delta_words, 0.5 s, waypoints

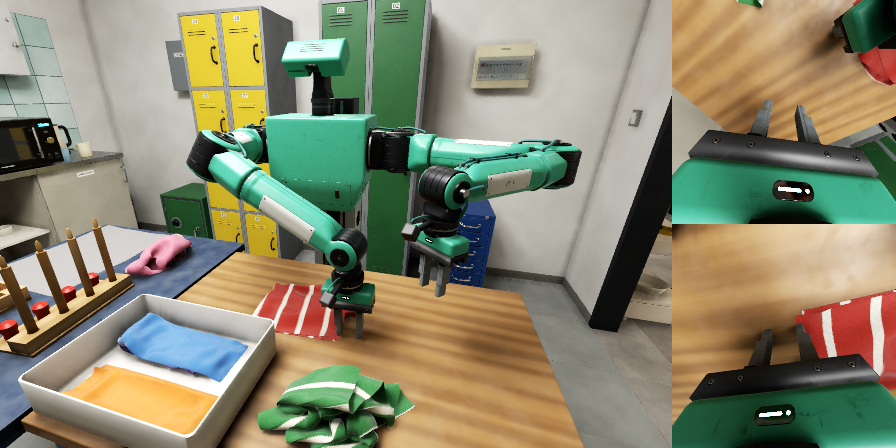R 29 501 581, 3 100 0, -96 3 28, 35. L 198 366 561, 0 100 -1, -49 1 87, 34. Base. Camera 516, 0 38 93, 100 0 0

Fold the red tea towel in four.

R up 11 away 1 cw 11 tipleft 1 close 3 L near 1 tipaway 0 B500500500
